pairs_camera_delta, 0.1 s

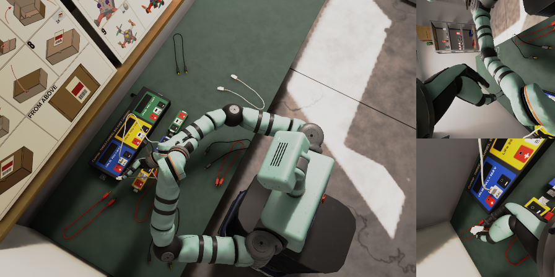R -314 140 1232, -74 62 -25, -35 -4 94, 6, tips 12 25 105, 14 50 106, 5 38 53. L -86 9 1113, -40 -24 89, -85 47 -26, 10, tips 12 -24 105, 12 -56 106, 6 -36 62. Base. Camera 1333, 8 -37 -93

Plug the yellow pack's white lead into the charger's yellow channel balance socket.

R: position x=-2 y=-11 z=+6 rotation rx=-6.8 ry=+5.1 rz=+2.8 grip=-6 thumb thumb_x=+2 thumb_y=+10 thumb_z=-3 index index_x=+1 index_y=-10 index_z=-3 middle middle_x=+0 middle_y=+0 middle_z=+0 | L: position x=+0 y=+0 z=+0 grip=-1 thumb thumb_x=+0 thumb_y=+0 thumb_z=+0 index index_x=+0 index_y=+0 index_z=+0 middle middle_x=+0 middle_y=-1 middle_z=-1 | base forward=+0 left=+0 turn_left=+0.0
